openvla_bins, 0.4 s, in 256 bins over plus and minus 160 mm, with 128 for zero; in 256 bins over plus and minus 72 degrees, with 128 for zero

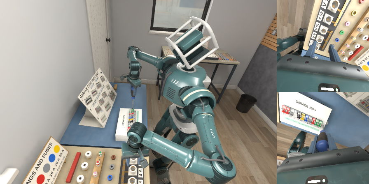R -37 3 1051, -6 81 58, -56 -51 65, 29. L -21 322 672, -8 81 58, -98 3 -17, 42. Base. Camera 847, 6 -81 -58

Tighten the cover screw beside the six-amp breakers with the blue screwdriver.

131 129 127 134 57 77 0 128 128 128 128 128 128 97 128 128 128
